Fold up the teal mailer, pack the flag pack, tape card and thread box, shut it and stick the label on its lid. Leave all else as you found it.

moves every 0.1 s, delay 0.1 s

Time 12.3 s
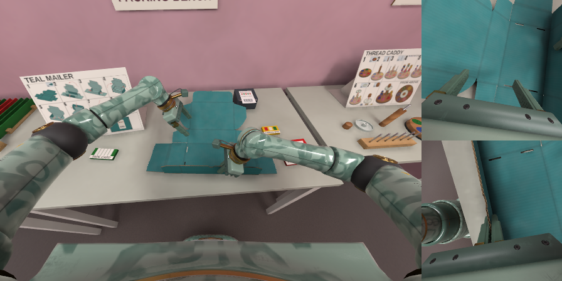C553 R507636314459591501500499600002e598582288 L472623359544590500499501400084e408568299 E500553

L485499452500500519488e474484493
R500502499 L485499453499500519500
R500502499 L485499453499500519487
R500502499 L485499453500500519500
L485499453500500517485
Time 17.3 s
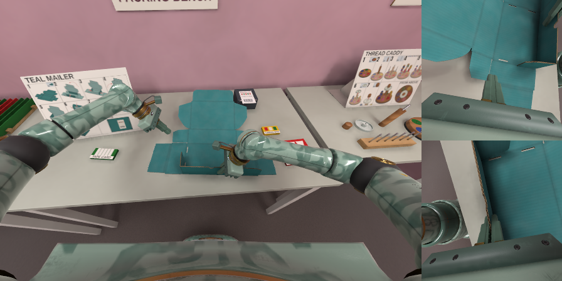C553 R507638314459591501501499600002e598583288 L450627359557582499498500400000e398570292 E500553

L493538520500499499500
L495537516
L497531512
L500517505
L501505501
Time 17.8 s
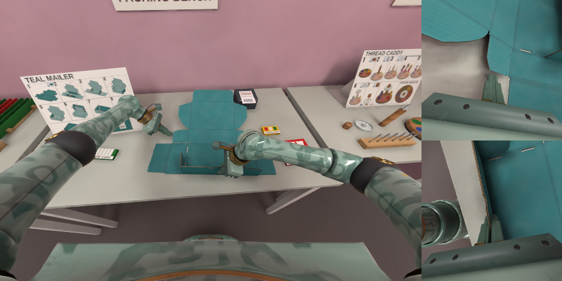C553 R507638314459591501501499600002e597583288 L447643367558581499499500400000e416574299 E500553

hold
hold
L511500500
L520497499
L520485494
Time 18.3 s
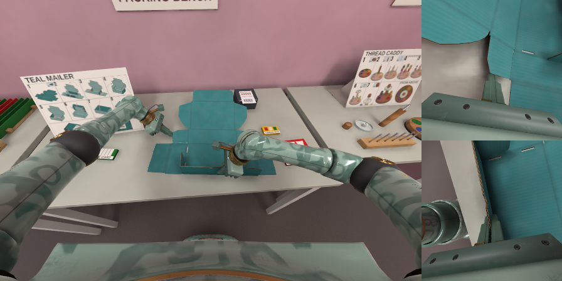C553 R507638314459591501502500600002e598583288 L450643367557582500499500400000e416574299 E500553

L519474488
L523473485500501499500
L528477488e485494496
L533482491
L535487494
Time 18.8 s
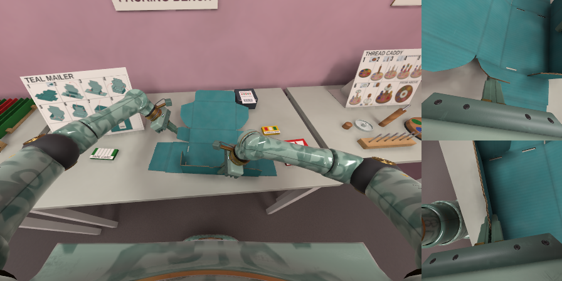C553 R507637314459591502502499600002e598583288 L464631361557582499499500400000e406572296 E500553

L536497498
L536507502
L530517506
L521519508500500500530
L505495499
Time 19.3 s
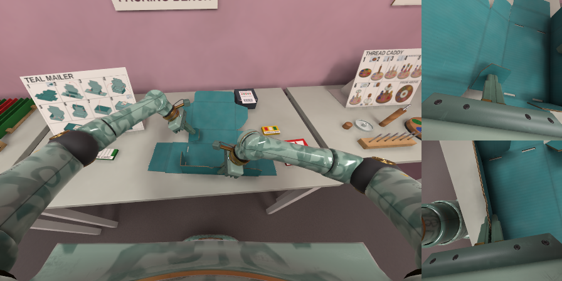C553 R507637314459591501502499600002e598583288 L480635363557582499498499400009e419575300 E500553

L492468489501499501532
L485467489501500506500
L486481493500500512514e487479504
L490494498500500516500e500480508
L490500501500500518514
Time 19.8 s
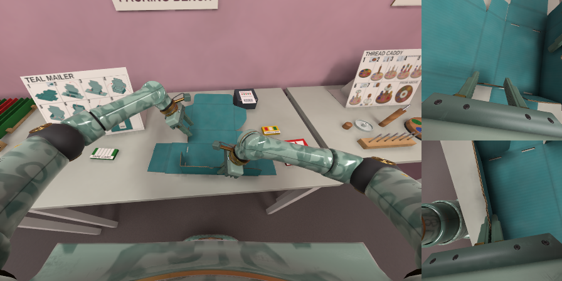C553 R507638314459591501501499600002e597583288 L475625360544590500499500400055e411567300 E500553

L489502501500500519500
L489501501501500520515
L490501501501500520500
L491503501500500519506
L492513500500500515500
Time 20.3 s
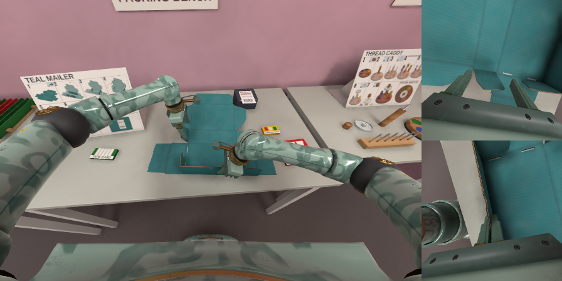C553 R507638314459591501501499600002e598583288 L470626360510600500499500400090e419560306 E500553

L494521497500500510500
L496509488500500505500
L499490478
L499483472
L500486468
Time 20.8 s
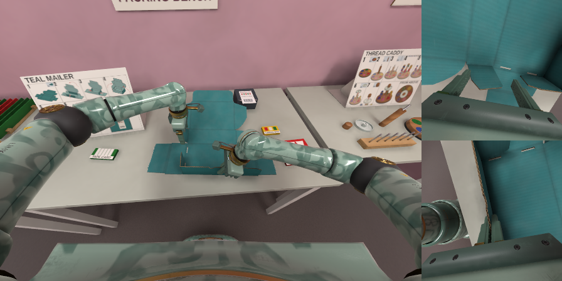C553 R507638314459591501500499600002e598583288 L468628353500600500499500400090e415559305 E500553

L500492467
L500499466499500500482
L499508467
L499514470
L500512481
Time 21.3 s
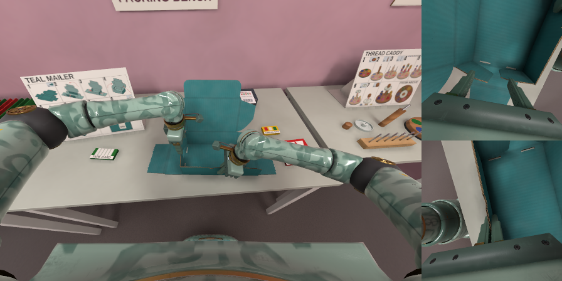C553 R507638314459591501500499600002e598583288 L468627336500600501499501400072e406559301 E500553

L500507493
hold
hold
R500500501500501500523
hold
hold
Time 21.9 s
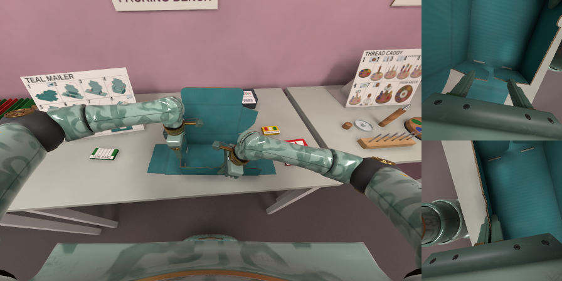C553 R507638314459591501500499600017e598583288 L468628335500600501499501400072e405559301 E500553

R499500499499500500500
R505490499
R514471499
R525466497500500496500
R535475492500499489500
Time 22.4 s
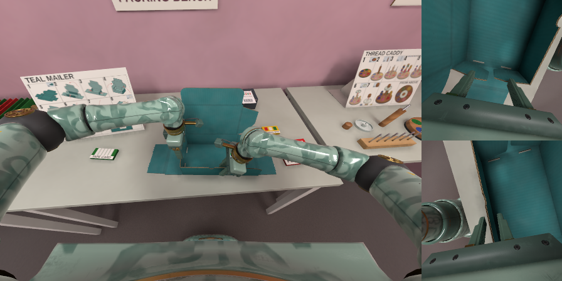C553 R511630314459591501501500600025e603577289 L468628334500600500499500400072e405559301 E500553

R544486488499499483496
R550494486499500478500
R549502487499500478500
R542511489499500481500
R532524492500500487500
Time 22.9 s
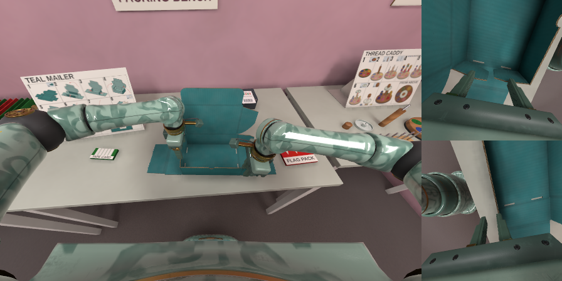C553 R535626308491600500500499600021e610567289 L468628334500600500499500400072e405559301 E500553

R520538496500500493500
R510535502
R503518510
R498504517500500500523
R495500520
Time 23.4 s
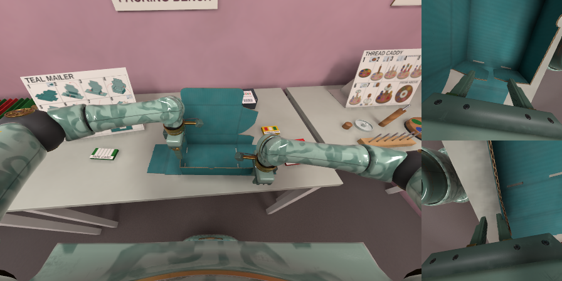C553 R542640309500600500500500600024e609572287 L468628334500600500499500400072e405559301 E500553

R488499519500500500523
R479499516
R471499511
R468500505
R468500499
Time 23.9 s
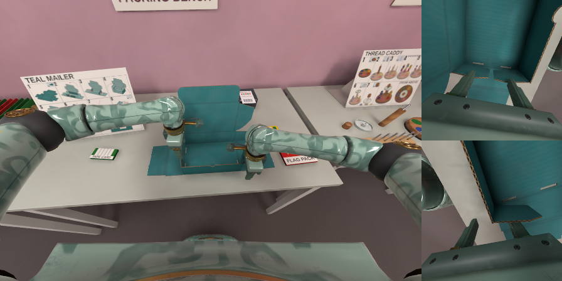C553 R532640317500600500500500600062e598573294 L468628334500600500499500400072e405559301 E500553

R468499493
R475500491500500501460
R487500495500500501460
R497500498500500500461
hold
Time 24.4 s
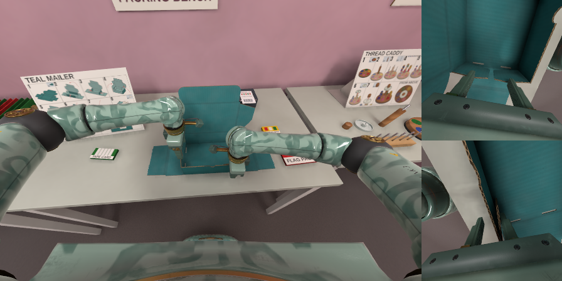C553 R520640315500600500500500600022e591575298 L468628334500600500499500400072e405559301 E500553

hold
hold
R500490500500500500540
R500472500500500500540
R506463505500500502526
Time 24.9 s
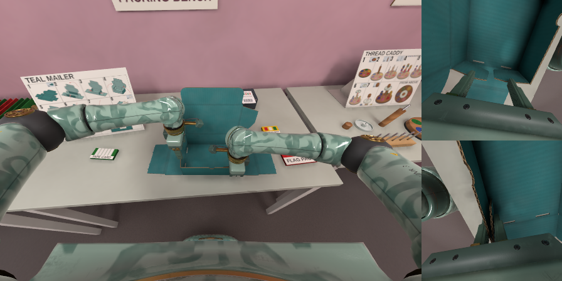C553 R520637314500600500500500600035e591572299 L468628334500600500499500400072e405559301 E500553

R516466514500500506500
R526478521500500512490e537495480
R534492526499500519500
R540501529499499523490
R542503530501500523500
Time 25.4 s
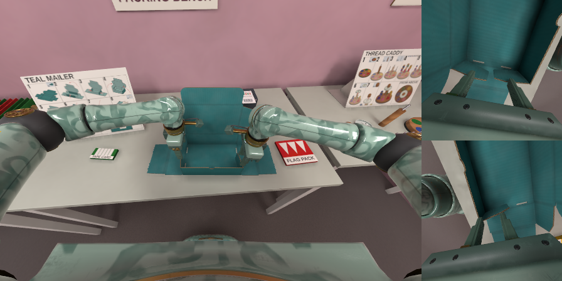C553 R532624324478598499500501600026e610569288 L468628334500600500499500400072e405559301 E500553

R541502530501500523490
R541501530501500524500
R534506534501500519484
R521517542
R508524546
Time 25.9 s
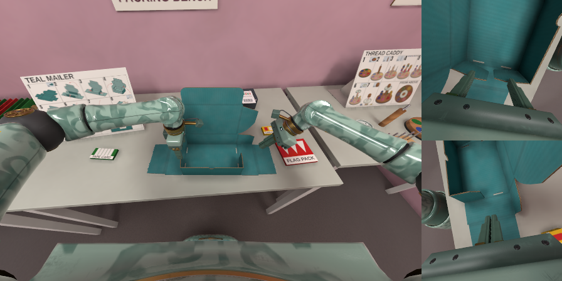C553 R553627343442582500500501600000e615572280 L468628334500600500499500400072e405559301 E500553

R502525546501500499500
R488522536
R464517519
R459511499
R474505478
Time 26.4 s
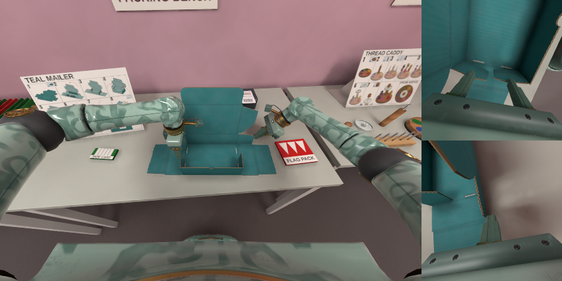C553 R545638359442581500500500600000e598578291 L468628334500600500499500400072e405559301 E500553

R484504465504499499500
R483505462510499499500
R478506464513498499500
R473501472515498500500
R468500481514499500500
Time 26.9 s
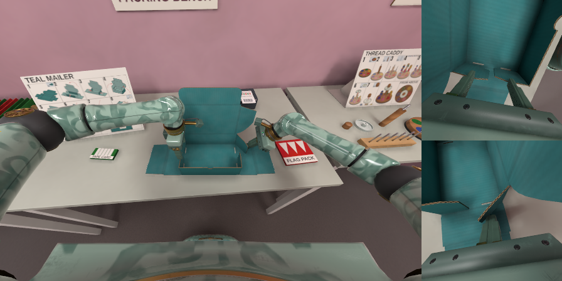C553 R536639343443581513500484599000e610582278 L468628334500600500499500400072e405559301 E500553

R465499490513500500500
R463499501511500501500
R465499512507499501500
R474499514503499500538
R488500508
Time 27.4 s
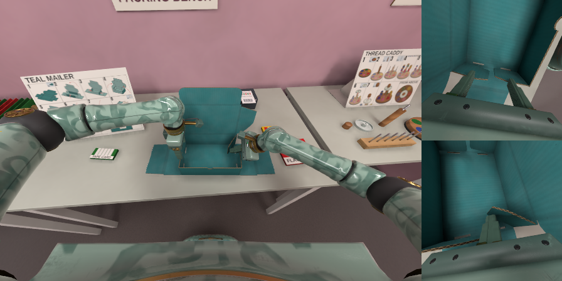C553 R518639342442577528500466594000e603588280 L468628334500600500499500400072e405559301 E500553

R498500502
hold
hold
hold
R500480496494500500483
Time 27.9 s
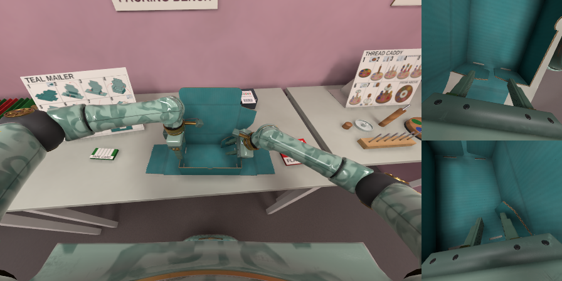C553 R516639343442577528499466594038e602588280 L468628334500600500499500400072e405559301 E500553

R500461491488502500482 L500505500500500500497
R503464490488511501500
R506477490490521501505
R509487490492530501500
R511491490493535501510
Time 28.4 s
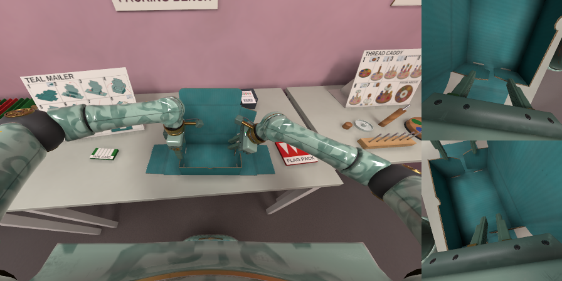C553 R519624338449581529527484595025e607581282 L468628334500600501499501400069e405559301 E500553

R511494490493536502500
R512495490493537502505
R511498491493537501500
R509500492493537501506 L500504500499500499497
R509502493493537501500
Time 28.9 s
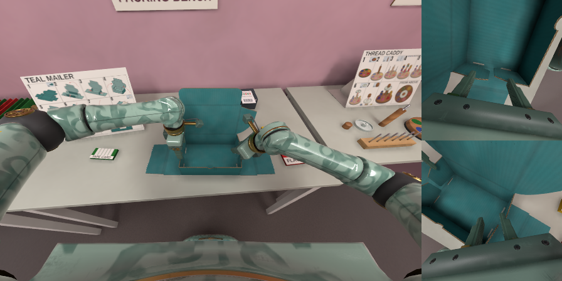C553 R525622333473585545582495557041e606585279 L468628334500600500499500400069e405559301 E500553

R508502493493537501505
R508503492492537501500
R508505493493534501500
R505519503498521500500e487508501
R501534514503508500500e494508496
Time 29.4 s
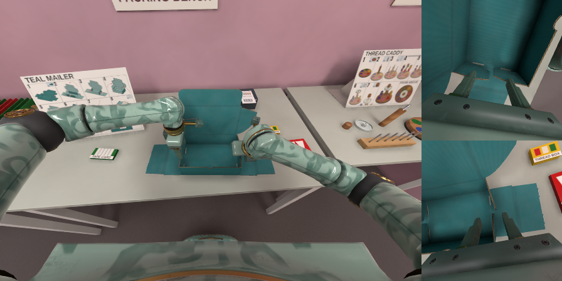C553 R529626331499590544600500502046e596591281 L468628334501600500499500400066e405559301 E500553

R500541520505501500500 Le501499501
R500539520505500500460
R498524512504499500460
R496509504502499500472
R497501500
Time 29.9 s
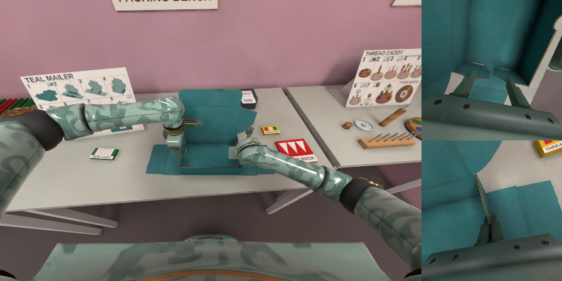C553 R528641338500586550600500501002e594595279 L468628334501600500499500400066e405559301 E500553

hold
hold
L500490500
L498478500499499499483
L488476500496489493500
L476481499492478487472
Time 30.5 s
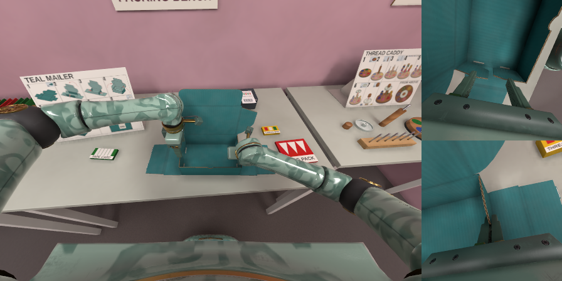C553 R528641338499586550600500501002e594595279 L467622334502600499502499400049e401555299 E500553

L469484500490473484500
L469485500490472483483
L470485500490472483500
L471485500490472483484
R500501500500500501500 L477490501490471484500
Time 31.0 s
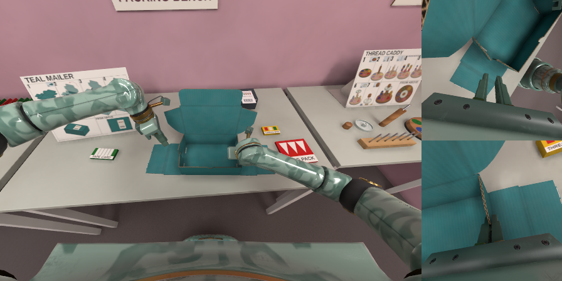C553 R528641338499586550600500501002e594595279 L451613334535593491546475415001e382553284 E500553

R501501500500500503500 L484496501490470485500
R501501500500500505500 L487498501490469485500
R501501500500500505500 L487498501491468484500
R501501500500500505500 L487497502491468484500
R501501500500500505500 L486498502491469485500
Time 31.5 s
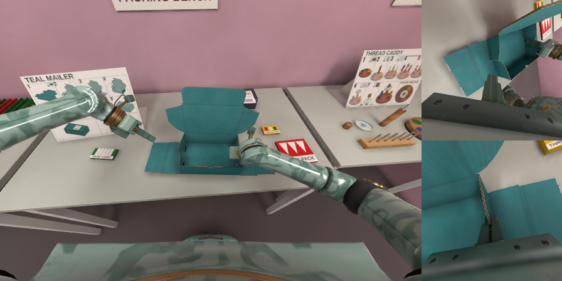C553 R528641338494586550600506501002e597594278 L442611334563578505572444459000e371555269 E500553

R501501500500500505500 L485498503491469485500
R501501500500500507500 L484498503491471484500
R503502500500500515500 L474501502494482484500
R504502500500500521500 L469506500498495485500
R504501500500499516500 L486522500500500488500
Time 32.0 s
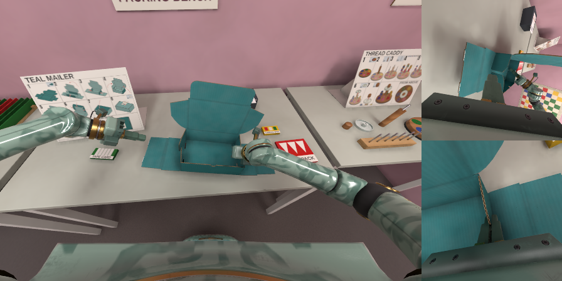C553 R529641338479584550597525500002e605592273 L431611336576560527562421501000e366555256 E500553

L512537500501500492500
R500501500 L535534500500500496500e513529510
R500501500500500499500 L545520499
R499501500500500494500 L532506499
R497501500500500488500 L514500499
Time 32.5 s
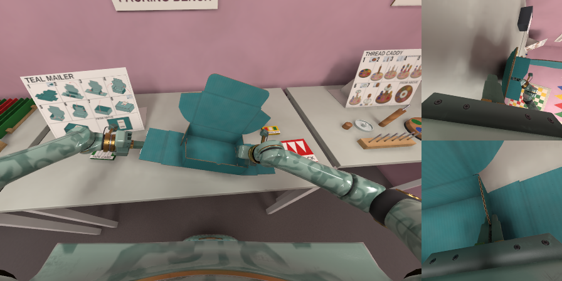C553 R530641338473582550595531501002e605592272 L443625336582551526553415501000e372567261 E500553

R496501500500500485500 L507502500500500504500
R496502500500500484500 L508507500500500508500
R498502500500501485500e479505515 L512509500500500513500
R498503499499501485500 L516508499500501517500
R498504499498500489500 L518500499498503519500
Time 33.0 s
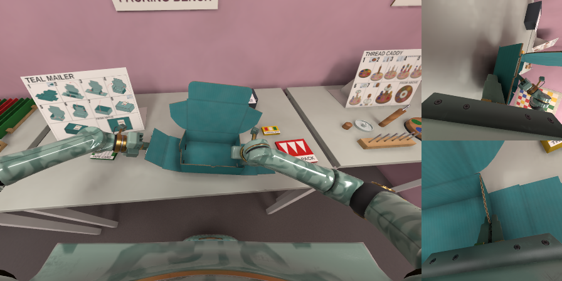C553 R529641338495585552600506501003e596594279 L447627336573563527565424501000e373563266 E500553

L518491499496503520500
R500503500 L517486499495503521500
L517487499494504522500
L517488499494503522500
L517489498494502521500
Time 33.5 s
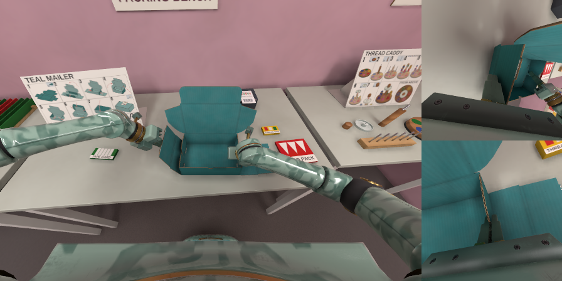C553 R528641338499586552600501501002e594594279 L457623335545588516589454500000e381554283 E500553

L519489498493502521500
L521490498492502522500
L524491498492501522500
L525493498493501520540
L517499498496501512540
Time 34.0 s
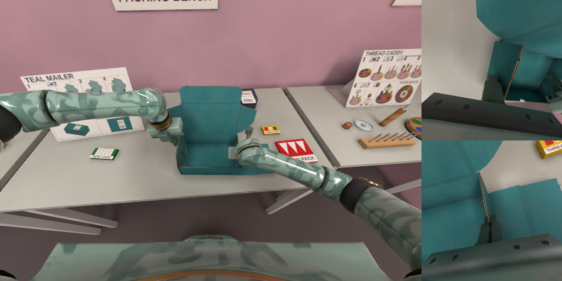C553 R528641338499586552600501501002e595594279 L467618334507600503600493501000e404544303 E500553

L507507498498500504540
L496518498499500500540
L491524498499500499540
L495517498499500499535
L498508499
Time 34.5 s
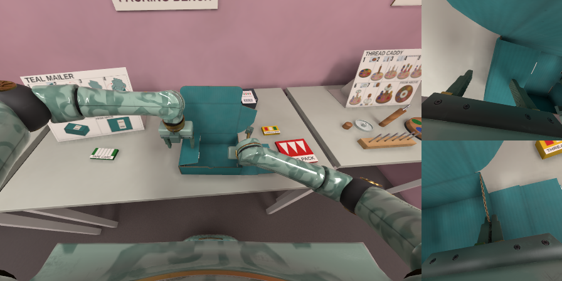C553 R528641338499586551600500501002e594594279 L468625334500600501600500501096e406548303 E500553

L500502499
hold
L500502500500500500478
L501512505506500500500
L502523510513500500478
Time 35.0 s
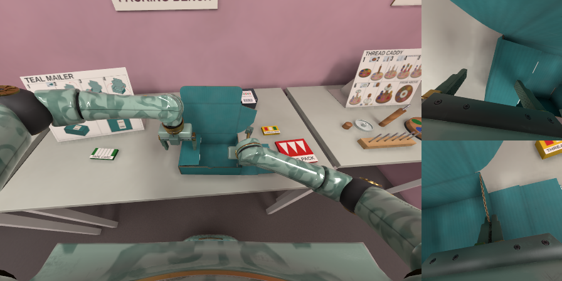C553 R528641338499586551600500501002e594594279 L468626334500600502600500501084e406549303 E500553

L503526513518500500500
L503525515520500501485
L505524515521500501500e505518498
L505519514521500500460e505518497
L498510508514500500460e498511496
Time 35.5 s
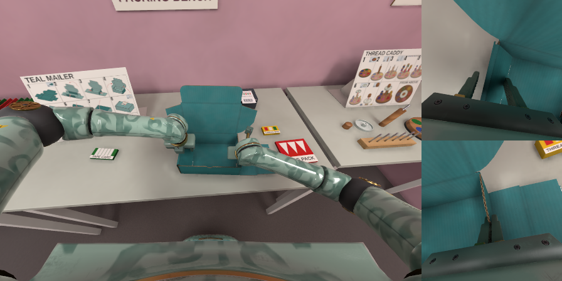C553 R528641338500586551600500500002e594594279 L470639341500594535600500500040e408559302 E500553

L491502502505500499490
L491500501501499501491
L494498502500499502491
L498498501500500502493
L500498501500500501495
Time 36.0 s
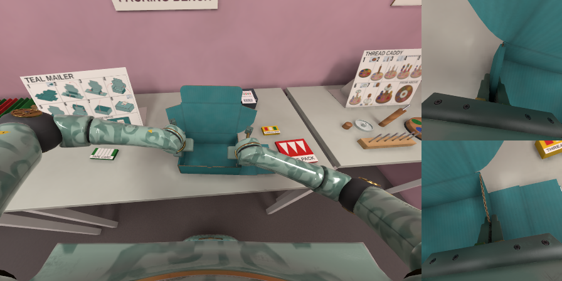C553 R528641338500586551600500500002e594594279 L468639342501591542600499500009e405559300 E500553

L500499501500499500495
hold
L499503501
L499508501500499500508
L499512500
L499517500
